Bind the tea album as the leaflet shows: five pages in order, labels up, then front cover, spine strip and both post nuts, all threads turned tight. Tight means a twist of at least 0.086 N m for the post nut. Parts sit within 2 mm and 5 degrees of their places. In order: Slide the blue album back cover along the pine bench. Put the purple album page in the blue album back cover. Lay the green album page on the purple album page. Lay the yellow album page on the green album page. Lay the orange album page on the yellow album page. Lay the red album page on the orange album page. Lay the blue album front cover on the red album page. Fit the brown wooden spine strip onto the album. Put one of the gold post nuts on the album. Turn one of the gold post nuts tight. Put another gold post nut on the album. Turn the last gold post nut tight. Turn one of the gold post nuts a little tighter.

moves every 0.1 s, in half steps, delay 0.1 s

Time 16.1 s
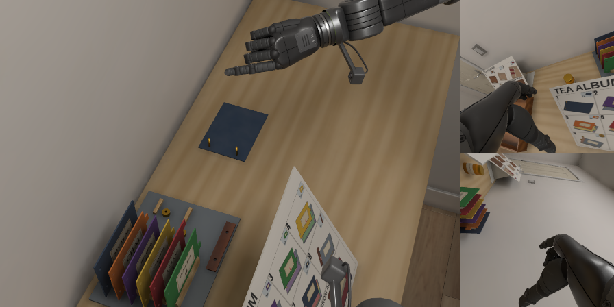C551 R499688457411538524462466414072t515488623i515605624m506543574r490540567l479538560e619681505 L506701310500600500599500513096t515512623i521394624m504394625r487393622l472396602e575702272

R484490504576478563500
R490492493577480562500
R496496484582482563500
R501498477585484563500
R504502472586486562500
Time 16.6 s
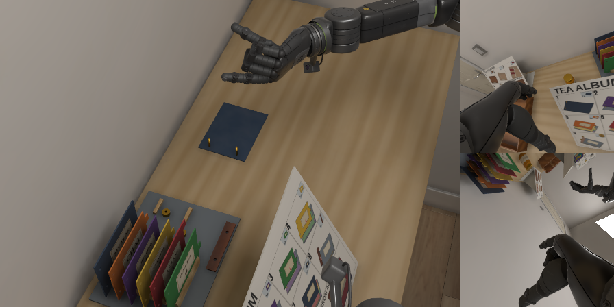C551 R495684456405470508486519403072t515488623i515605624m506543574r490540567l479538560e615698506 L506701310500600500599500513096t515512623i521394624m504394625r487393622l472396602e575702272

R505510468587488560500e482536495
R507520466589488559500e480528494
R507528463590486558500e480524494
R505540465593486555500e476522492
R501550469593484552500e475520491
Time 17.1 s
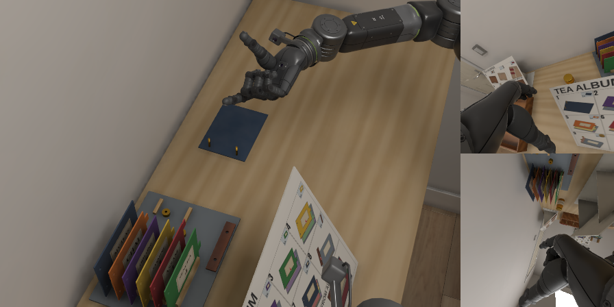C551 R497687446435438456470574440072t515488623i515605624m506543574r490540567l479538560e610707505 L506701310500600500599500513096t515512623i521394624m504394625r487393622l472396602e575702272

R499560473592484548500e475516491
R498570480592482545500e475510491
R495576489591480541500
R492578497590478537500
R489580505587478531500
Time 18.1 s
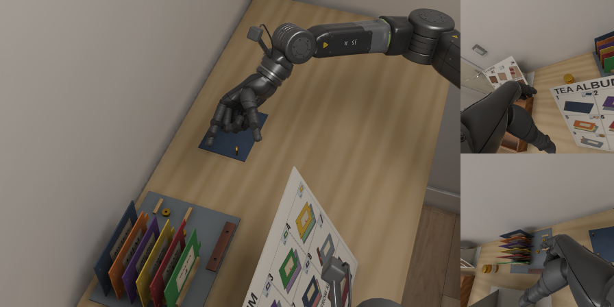C551 R494730444487544411418546535072t515488623i515605624m506543574r490540567l479538560e596713499 L506701310500600500599500513096t515512623i521394624m504394625r487393622l472396602e575702272

R484542553571482508500
R487530556565484505500
R487520556561486503500e480488491
R490514553555488500500
R493506551551490499500
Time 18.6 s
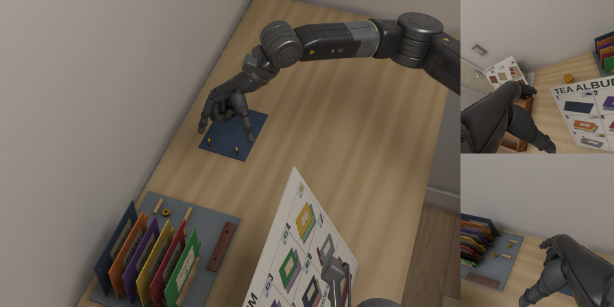C551 R490742460494587451410517540072t515488623i515605624m506543574r490540567l479538560e590712496 L506701310500600500599500513096t515512623i521394624m504394625r487393622l472396602e575702272

R494502547545492498500
R496498542540494498500
R496494537534494498500
R496492531527496497500
R498492524521498496500
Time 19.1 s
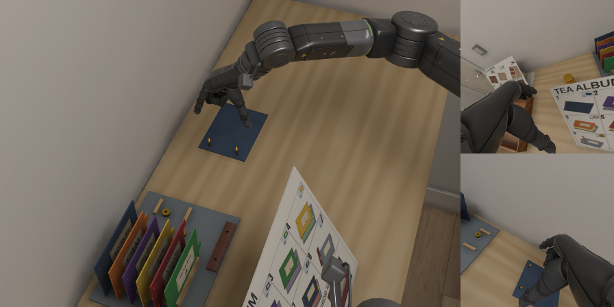C551 R488744474498599487407503537072t515488623i515605624m506543574r490540567l479538560e586710494 L506701310500600500599500513096t515512623i521394624m504394625r487393622l472396602e575702272

R501492516516498499500
R503494509510498499500
R503496503
hold
R501496499501500501500
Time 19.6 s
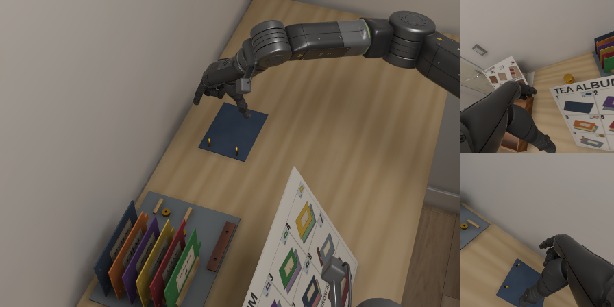C551 R487743479500600500406501535072t515488623i515605624m506543574r490540567l479538560e585709493 L506701310500600500599500513096t515512623i521394624m504394625r487393622l472396602e575702272

hold
hold
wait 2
R504496499
R506494497
hold
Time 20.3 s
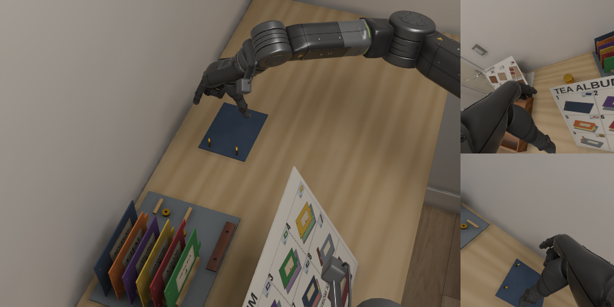C551 R487743479500600500406500535072t515488623i515605624m506543574r490540567l479538560e585709493 L506701310500600500599499513096t515512623i521394624m504394625r487393622l472396602e575702272

hold
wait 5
R501506499t500503501i500493502
R501518499t500505502
R501542499
R503564497t500505500
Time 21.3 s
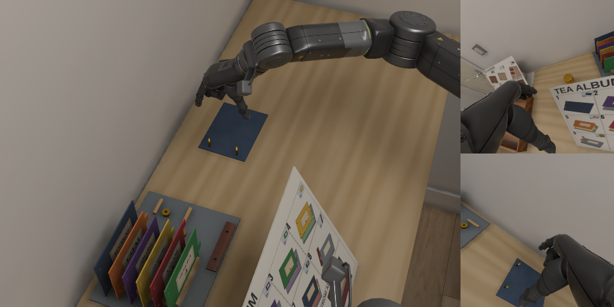C551 R487744479500600500406500535066t515490624i515600625m506543574r490540567l479538560e585710493 L506701310500600500599500513096t515512623i521394624m504394625r487393622l472396602e575702272

R503578497t500504501i500496501r500501499l500501499
R501576499t500509502i500490502m500500498r500500498l500501498
R501558499500502500500t499500500i500501500m501500500r500500499l500501500
R503534497t500498499i500504499m500500501l500500501
R504514499m500500501
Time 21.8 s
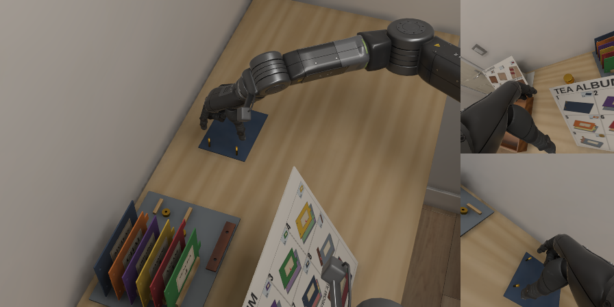C551 R487763479500600500407500536054t515499626i515593627m506543573r490540565l479539559e586715493 L506701310501600500599499513096t515512623i521394624m504394625r487393622l472396602e575702272

hold
hold
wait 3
R500496500
hold
R500496497
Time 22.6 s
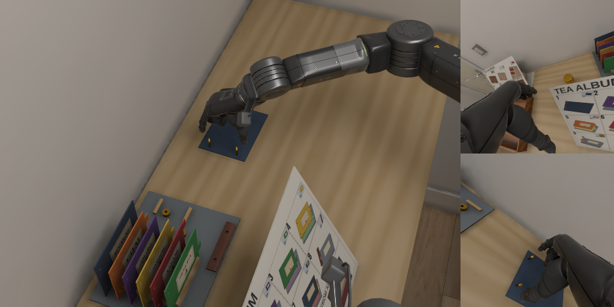C551 R487765479500600500407500536061t515495624i515598626m506543574r490540566l478539560e587715493 L506701310500600500599500513096t515512623i521394624m504394625r487393622l472396602e575702272

hold
hold
hold
R504506499
R506518497500498500500
R503530497
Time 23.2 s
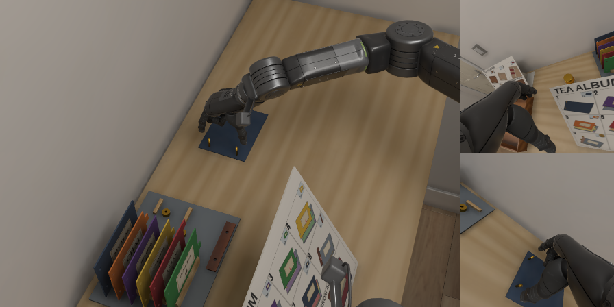C551 R487765479500600500407500536061t515495624i515598626m506543574r490540566l478539560e586715493 L506701310500600500599500513096t515512623i521394624m504394625r487393622l472396602e575702272

R503532497
R503530497
R503524497
R501514499
hold
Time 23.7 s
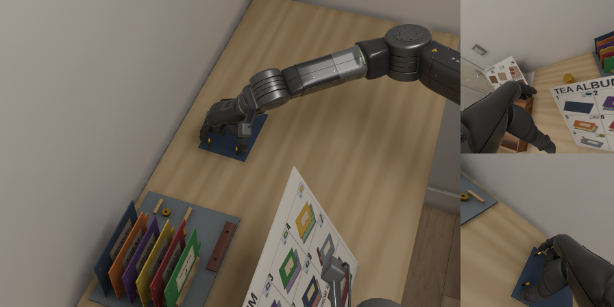C551 R488773479500600500406500535061t515495624i515598626m506543574r490540566l478539560e587718493 L506701310500600500599499513096t515512623i521394624m504394625r487393622l472396602e575702272

hold
hold
R502496496501500501500t500505500i500495500
Ri500490500
R502496496t500505500
Rt500505500i500497500
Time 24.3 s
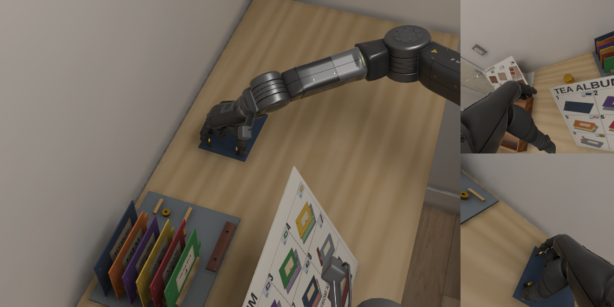C551 R487774478500600500406500535054t515499624i515592626m506543574r490540566l478539560e587718493 L506701310500600500599500513096t515512623i521394624m504394625r487393622l472396602e575702272

Rt500505500i500499500
Ri500497500m500500499l501500499
Rt500505500i501492500m500500497r500500497l501500497
hold
R504494499t500508500i501491500m500500497r500500497l500500497
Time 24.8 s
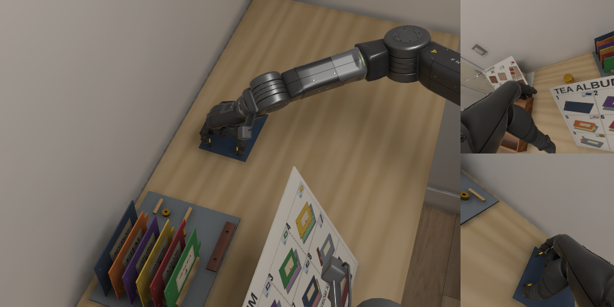C551 R487774478500600500406500535049t515502624i515589626m506543573r490540565l479539559e586718492 L506701310500600500599500513096t515512623i521394624m504394625r487393622l472396602e575702272

R510494496i500492500m500500497r500500497l500500498
R531494490500504500500t500509501m500500497r500500497l500500498
R554496479500508500500t500508501m500500497l500501498
R573496475500514500500i500493500m500500497r500501498l500501498
R579498473500522500500i500492500m500500497l500501498
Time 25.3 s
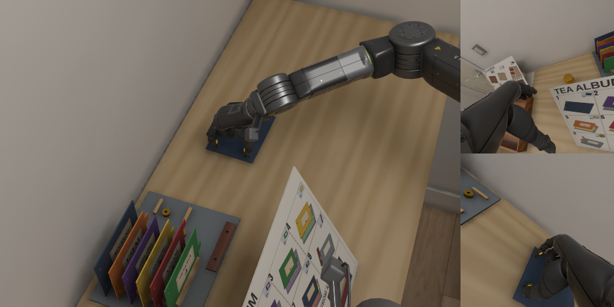C551 R495774475500600500408499539048t515502624i515588625m506544568r490540560l479540554e593716497 L506701310501600500599499513096t515512623i521394624m504394625r487393622l472396602e575702272

R577498474500526500500m500501498
R574498474499528499500t501508500r499501499
R576498475499528499500m500501499
R579498475500526500500
R579498475501520499500r500501499
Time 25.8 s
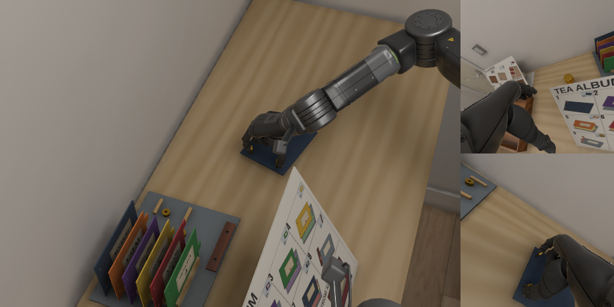C551 R515774469499600500420499559049t515503624i515588625m506545565r490541558l478541553e600713501 L506701310501600500599499513096t515512623i521394624m504394625r487393622l472396602e575702272

R570498475500512497500
R547498483
R521500494
R506500497500500500500
hold
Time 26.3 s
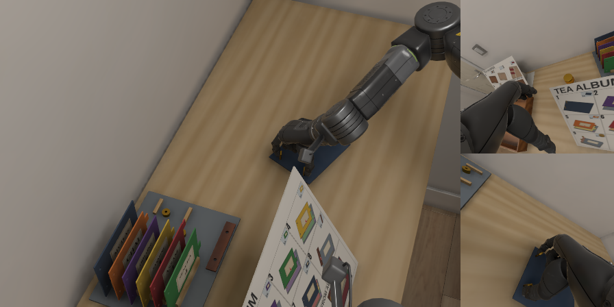C551 R527774465500600500424500565049t515503624i515588625m506545565r490542558l478541553e604712502 L506701310500600500599500513096t515512623i521394624m504394625r487393622l472396602e575702272

hold
R503496497
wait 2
Rt500506500i500494500
Rt500502500i500498500
Rt500499500i500501500
Rt500499500i500501500
Rt500498500i500502500
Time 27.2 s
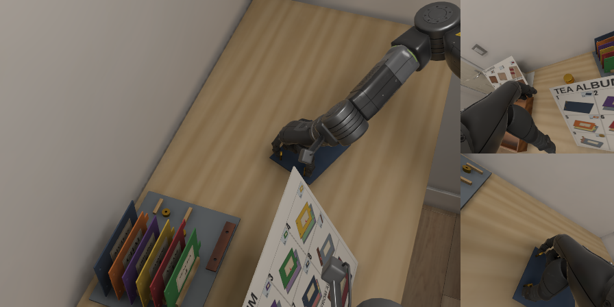C551 R527774465500600500424500565051t515501624i515589625m506545565r490542558l478541553e604712502 L506701310500600500599500513096t515512623i521394624m504394625r487393622l472396602e575702272

Rt500498500i500502500
Rt500495500i500506500m500500502r500500501l500500501
Rt500495500i500508500m500499505r500500502l501498503
Rm500499507r500497504
Rr500497504l501498503
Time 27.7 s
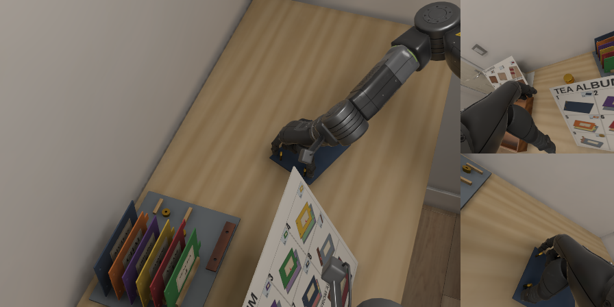C551 R527774465500600500424500565060t515495624i515598625m506544568r490542559l479539555e604712502 L506701310500600500599500513096t515512623i521394624m504394625r487393622l472396602e575702272

Rm500500504r500498503l500500502
Rm500500503r500500502l500500502
R501494499r500500502l500500502
R501482499
R501468499r500501502l500500501
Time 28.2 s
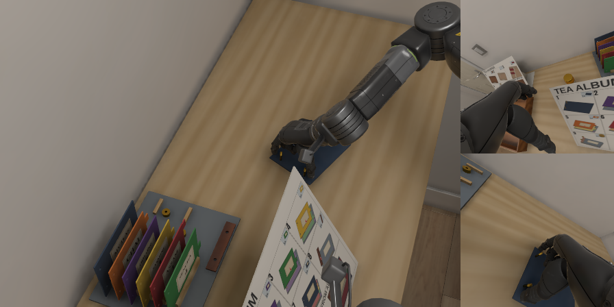C551 R527774465500600500424500565061t515495624i515599625m506544574r490539564l479538558e604712502 L506701310500600500599500513096t515512623i521394624m504394625r487393622l472396602e575702272

R501450499l500501501
R501438499
R503440497
R501454499
R503474500
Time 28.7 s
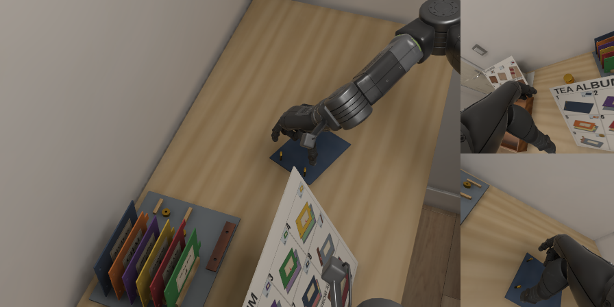C551 R527761465499600500424499565061t515495624i515599625m506544574r490540566l478539559e604709503 L506701310500600500599500513096t515512623i521394624m504394625r487393622l472396602e575702272

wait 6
R503498497
hold
hold
R501498499
hold
R496492496497500500500t500507500i501494500
R485484490493500504500t500513500i501488500
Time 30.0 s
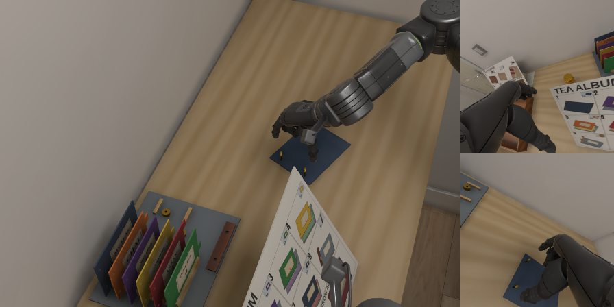C551 R527759465500600500424500565061t515495624i515599625m506544574r490540566l478539559e605708503 L506701310500600500599500513096t515512623i521394624m504394625r487393622l472396602e575702272

R464476479484498509500t499513500i500488500
R440474466474498513500t500513500i500488500
R425474458468496516500t500513500i500488500
R419478452464496517500t500512500i500488500
R416482452464496520500t500509500i500488500e464512482
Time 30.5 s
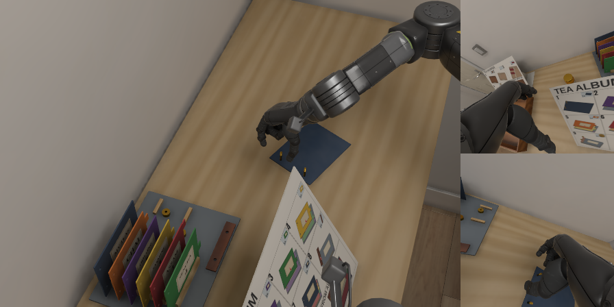C551 R515755458492598483423505564033t515514624i515580625m506544574r490540566l478539559e600710501 L506701310500600500599500513096t515512623i521394624m504394625r487393622l472396602e575702272

R418484451466496519500t500508500i500488500e467516482
R418486451466496519500t500508500i500488500
R418490451466496519500t500509500i500494500
R418492451466498519500t500509500i500495500
R417492450466498519500t500507498i501490497m500500499
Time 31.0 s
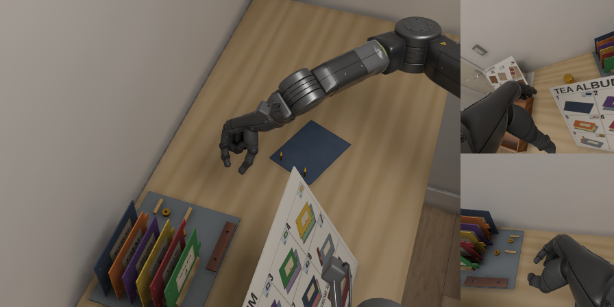C551 R492751445479586453419512558010t515528624i515562626m506544574r490540566l478539559e590716495 L506701310500600500599500513096t515512623i521394624m504394625r487393622l472396602e575702272

R418494448466496519500t500499500i500498500m500500501
R417498447464496520500t500501500i500498500m500500501
R418500445466498519500t501513496i502489496m500500498r500500498l501500498
R421502443466498519500t500500501i500501500m500500499r500500501l501500500
R434506447471498516500t500498501r500500501
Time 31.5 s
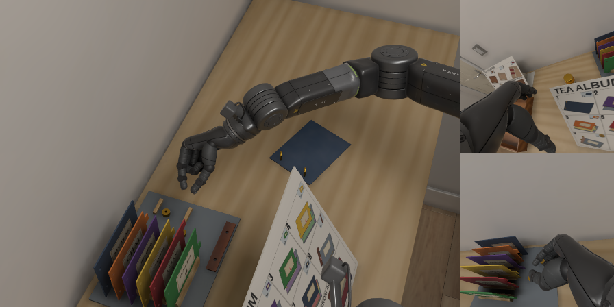C551 R469750430469562428415516551000t515536623i516554624m506544574r490540565l479539559e578725484 L506701310500600500599500513096t515512623i521394624m504394625r487393622l472396602e575702272

R455508458478498512500m500500501l500500501
R477504475486500508500
hold
hold
hold
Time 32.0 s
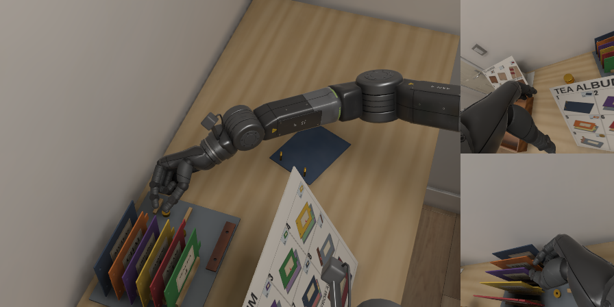C551 R458751421465545418413517546002t515534624i516559625m506544574r490540566l479539559e571730474 L506701310500600500599500513096t515512623i521394624m504394625r487393622l472396602e575702272

hold
R500504489501500501500
R499508479503498503500
R495512472
R491512470
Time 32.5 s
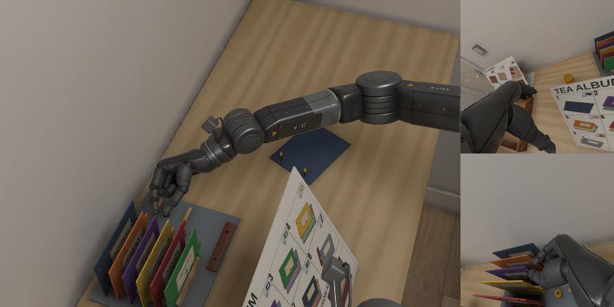C551 R458752419465546418413516546002t515534624i516559625m506544574r490540566l479539559e571731473 L506701310500600500599500513096t515512623i521394624m504394625r487393622l472396602e575702272

R491510473
R495508477
R499504487
hold
hold
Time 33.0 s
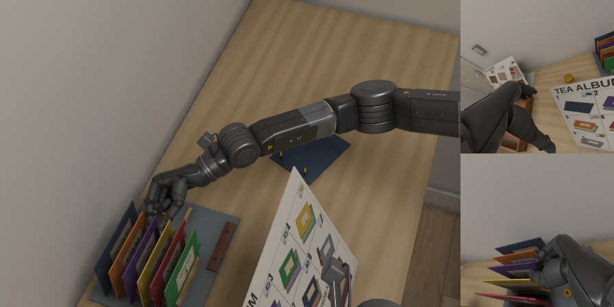C551 R456755413465546418413516546002t515534624i516559625m506544574r490540566l479539559e568733468 L506701310500600500599499513096t515512623i521394624m504394625r487393622l472396602e575702272

hold
R501496499
Rt500502500i500499500
Rt500504500i500497500
Rt500504500
Rt500504500i501496500
Rt500504500i501496500
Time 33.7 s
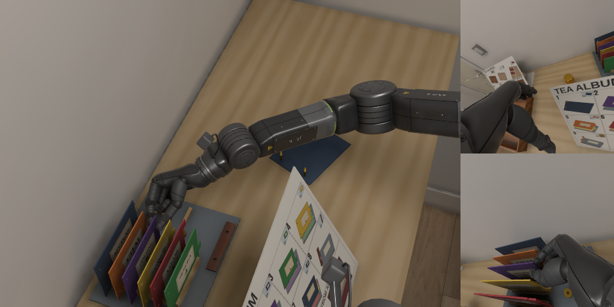C551 R456755413465546418413516546000t515538624i516556625m506544574r490540566l479539559e568733468 L506701310500600500599500513096t515512623i521394624m504394625r487393622l472396602e575702272

Rt500504500
Rt500505498i500495498
Rt502517492i503483492m500500498r500501498l500500498
Rt504529485i506472484m500500497r500500497
Rt504531483i505470482m500500497r500500497l501500497
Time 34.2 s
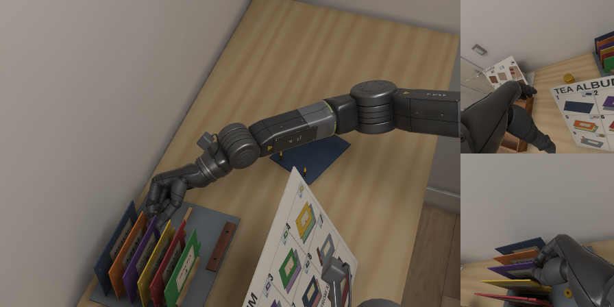C551 R456755413465546418413516546000t516541623i519553625m506544573r490541565l479539558e568733468 L506701310500600500599500513096t515512623i521394624m504394625r487393622l472396602e575702272

Rm500500497r500500497
Rt505530484m500500497r500500497l501501498
Rm500500497r500500497l500500498
R503496500m500500497r500500497l500500498
hold
Rt506530484m500500497r500501497l500501498
R503494500
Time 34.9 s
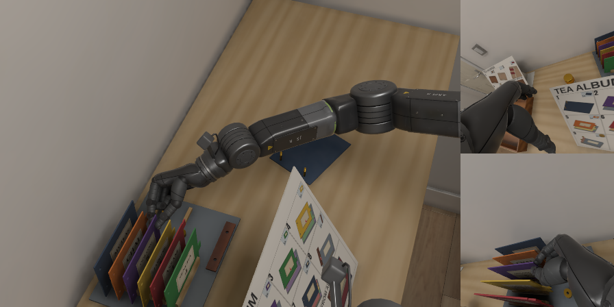C551 R456755413465546418413516546000t514542623i517552624m506544567r490540559l479540554e568733468 L506701310500600500599500513096t515512623i521394624m504394625r487393622l472396602e575702272

R504482504m500500497l500501498
R507468510m500501498r499501499
R510452513
R508438512
R505416509r500502499l500501499
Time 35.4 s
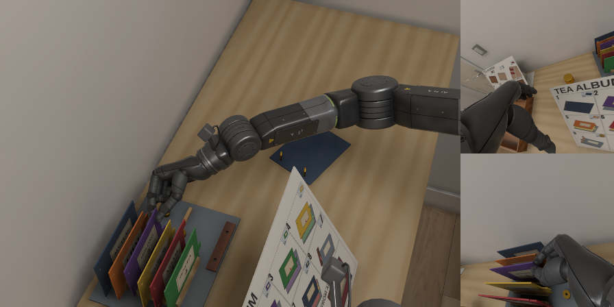C551 R457750415465546418413516546000t514542623i517552624m506545563r490542557l478541551e569731471 L506701310501600500599499513096t515512623i521394624m504394625r487393622l472396602e575702272

R504396502
R504386502499500499500
R511394506497500494500
R535422528491504484500
R559452551484506474500
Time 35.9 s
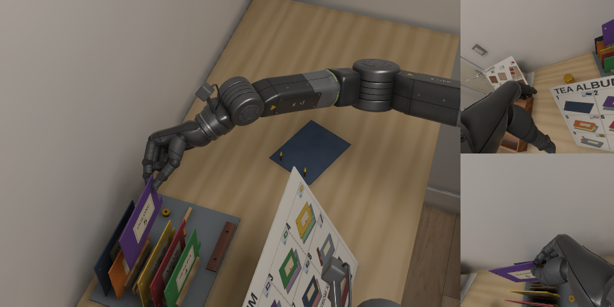C551 R458725417466546418413518546000t514542623i517552624m506545563r490543556l478542551e567720473 L506701310500600500599500513096t515512623i521394624m504394625r487393622l472396602e575702272

R573482569481508468500
R580500573483508467500
R581512574483508467500
R580518573483508467500
R577522570481508466500t507530484i506471483
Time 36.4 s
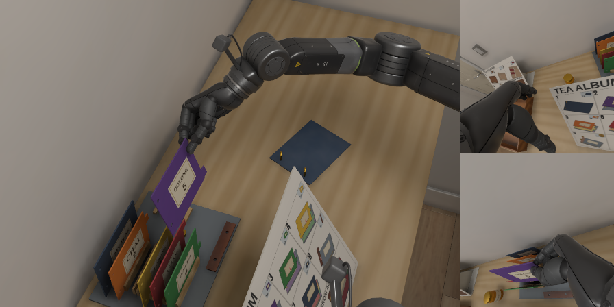C551 R476720434471541414425546548000t514542623i517552624m506545563r490543556l478542551e579716488 L506701310500600500599500513096t515512623i521394624m504394625r487393622l472396602e575702272

R580526570481508466500
R580530570481508466500
R579532572481508466500
R579534572481508466500
R579536572483506467500
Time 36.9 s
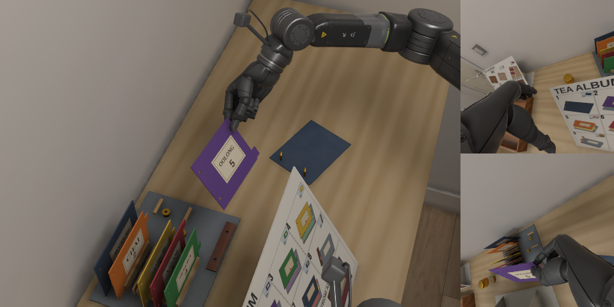C551 R496727452475535410448574543000t515542623i517552624m506545563r490543556l478542551e597711500 L506701310500600500599500513096t515512623i521394624m504394625r487393622l472396602e575702272

R579538572483508467500
R577540570483508467500
R576542569481508466500
R574544567481508466500
R574546567483508467500
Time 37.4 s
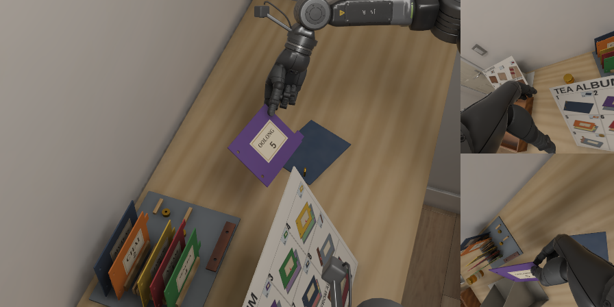C551 R516737471477526406476592532000t515542623i517552624m506545563r490543556l478542551e613702506 L506701310500600500599500513096t515512623i521394624m504394625r487393622l472396602e575702272

R574550567483508467500
R572550561483508467500
R569556559483508467500
R563564556483508467500
R557566548484506468500
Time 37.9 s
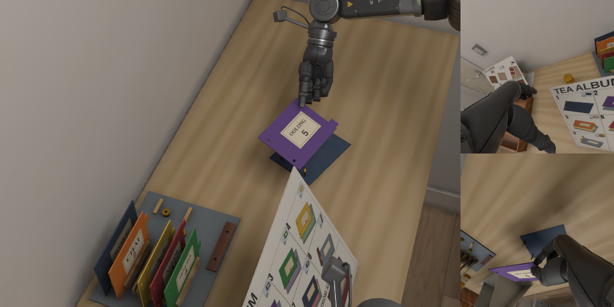C551 R534751488476518405507598516000t515542623i517552624m506545563r490543556l478542551e618697507 L506701310500600500599500513096t515512623i521394624m504394625r487393622l472396602e575702272

R539558532488506476500
R521540516492504486500t508530483
R508522503496502493500
hold
hold
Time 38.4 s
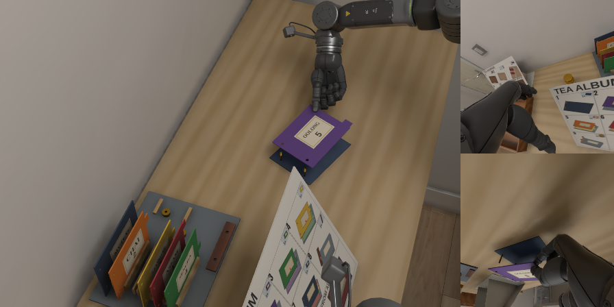C551 R543764496474512404526597505000t515542623i517552624m506545563r490543556l478542551e614704506 L506701310500600500599500513096t515512623i521394624m504394625r487393622l472396602e575702272

hold
hold
R502506496501500499500
R502516493501502499500
R502518493504502499500
R502514496506502497500
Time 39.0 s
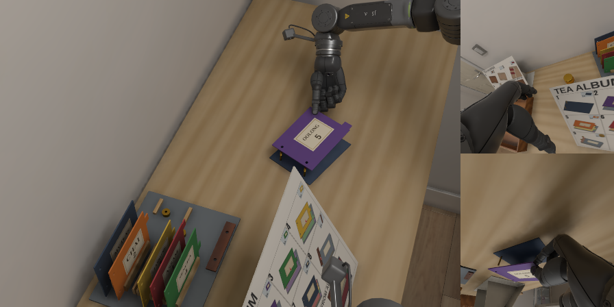C551 R542767495474514405527596506000t515542623i517552624m506545563r490543556l478542551e614704506 L506701310500600500599500513096t515512623i521394624m504394625r487393622l472396602e575702272

R500508497512502492500
R500504494516500485500
R497498494517500484500
R497498494515500486500
R500498494509500492500
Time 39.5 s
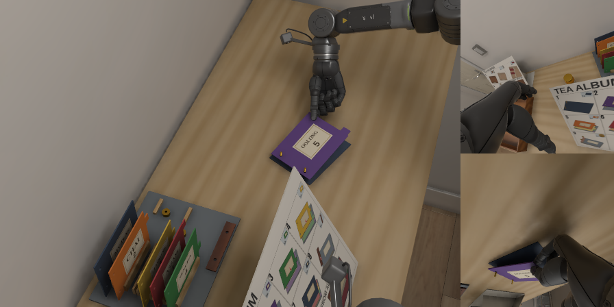C551 R542769495475526407535592516000t515542623i517552624m506545563r490543556l478542551e614704506 L506701310500600500599500513096t515512623i521394624m504394625r487393622l472396602e575702272

hold
hold
hold
hold
Rt504516493i503484493
R501498499t500499500i500499500
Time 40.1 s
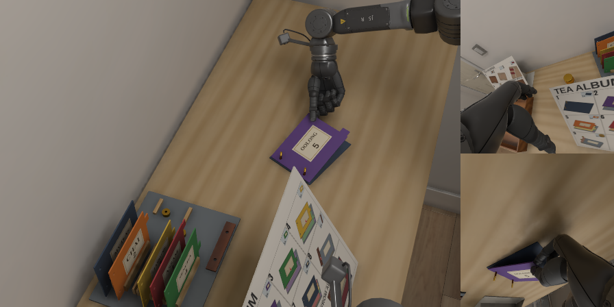C551 R542769494476530408538590519000t515542623i517553625m506545563r490543556l478542551e614704506 L506701310500600500599500513096t515512623i521394624m504394625r487393622l472396602e575702272

Ri500501500
Rt500499500i500501500
Rt501499500i500502500
Rt501498500i500502500
Ri500502499
hold
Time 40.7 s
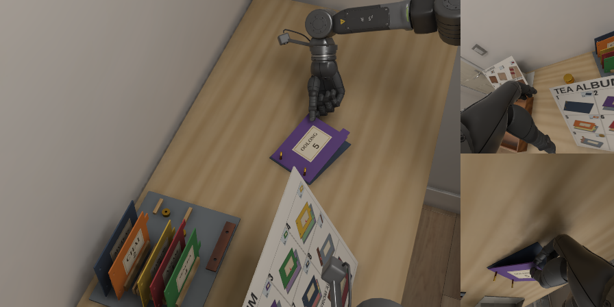C551 R542769494476530408538590519000t515538623i517556625m506545563r490543556l478542551e614705506 L506701310500600500599500513096t515512623i521394624m504394625r487393622l472396602e575702272

R501500499506500500500
R502502496516500496500
R502504493526500492500
R500506492533500491500
R504508496534500492500
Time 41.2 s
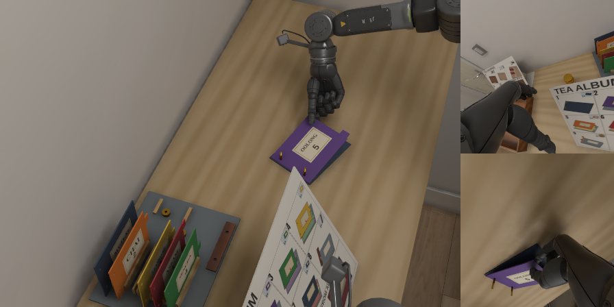C551 R541772493478546414542584534000t515537623i517557624m506545563r490543556l478542551e615702506 L506701310500600500599500513096t515512623i521394624m504394625r487393622l472396602e575702272

R510506505530500494500
R519502515520500495500
R525500523
R528488526503498500500
R525468523500498503500t500498501i499503501m500498511r500497510l501497509
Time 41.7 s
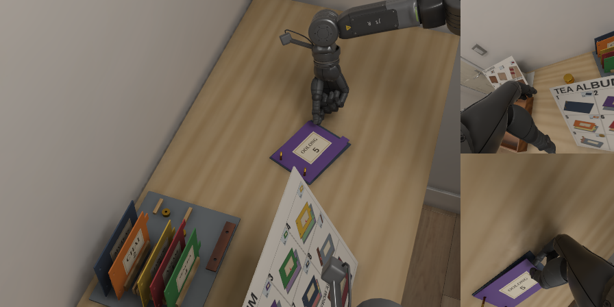C551 R545774497479559422545577546000t515537623i517557624m506545563r490543556l478542551e617699507 L506701310501600500599499513096t515512623i521394624m504394625r487393622l472396602e575702272

R506456500503494511500t500503500i500499500m500498510r500497509l501497508
R477460464506488521500t500497501i499502501m500500509r500498508l501498507
R452468438508482529500m500500502r500500502l500500502
R443474428509482533500m500500501r500500501
R443480425508482534500
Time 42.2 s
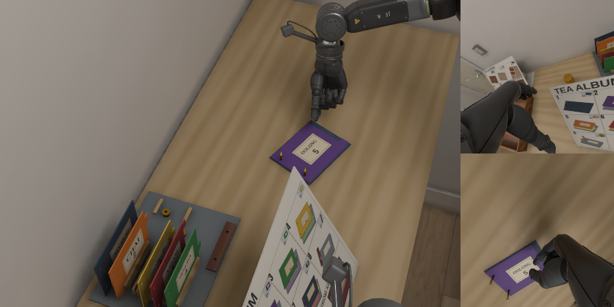C551 R540765491478559422527580553001t515535624i516559625m507543574r490540565l479539559e621693507 L506701310500600500599500513096t515512623i521394624m504394625r487393622l472396602e575702272

R444480426508482534500
R444482426508482534500
R444482429508482534500
R444484426509482536500
R444484426509482536500
